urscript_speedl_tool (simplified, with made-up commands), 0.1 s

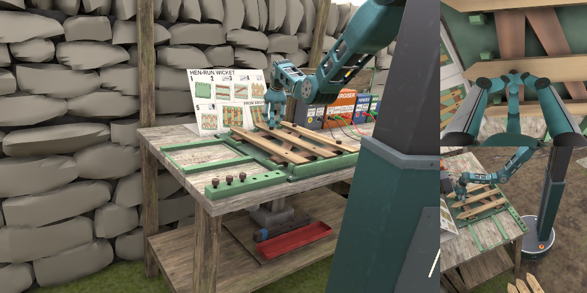R 241 324 1194, 0 100 0, -5 0 -100, 0, tips 0 -6 151, 6 3 151, -6 3 151. Base. Camera 388, 2 35 94, 100 -6 0

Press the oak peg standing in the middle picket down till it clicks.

speedl(in_tool([-0.094, 0.194, -0.029, -0.01, -0.01, -0.27]), a=5)
rq_move(207)
set_thumb([0.000, -0.045, 0.013])
set_index([0.048, 0.027, 0.017])
set_middle([-0.052, 0.027, 0.018])
set_base([0.002, 0.000, -0.01])
